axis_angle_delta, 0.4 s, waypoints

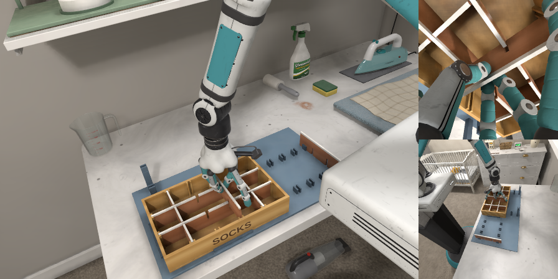R 460 232 110, -2 2 -100, 12 99 2, 3, tips 0 -8 147, 88 -29 145, 5 7 149, -7 8 147, -99 -32 141. Camera -40 501 712, 71 -36 -61, -53 -84 -13

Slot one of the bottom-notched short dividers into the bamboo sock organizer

position: 0.0 0.0 -1.1; rotation: -0.99 0.12 -0.01 2.1; gripper: 0.0; thumb: -0.1 0.6 -0.3; index: 0.7 -0.2 -0.3; middle: -0.4 -0.8 -0.5; ring: 0.3 -0.4 -0.3; little: -0.4 -0.1 -0.3
